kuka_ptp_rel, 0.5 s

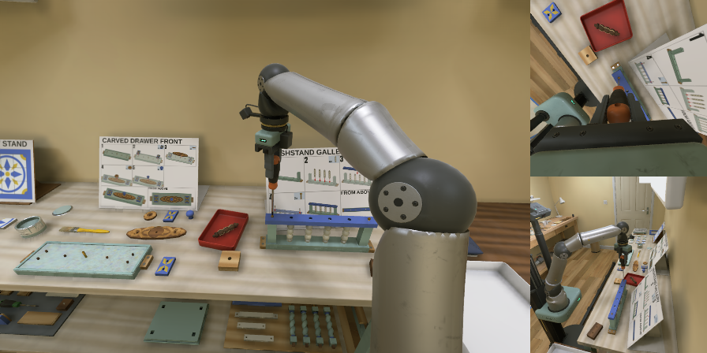R joints 13 25 49 64 -19 98 -34, 537 152 294, 0 0 -100, 90 -44 -1, 31. Torso joints 409. Camera 22 154 584, 86 3 -52, 4 -100 0

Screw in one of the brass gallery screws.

PTP_REL {A1 6.53, A2 3.71, A3 13.88, A4 0.86, A5 -7.10, A6 1.45, A7 -59.37}
GRIP(21.8)
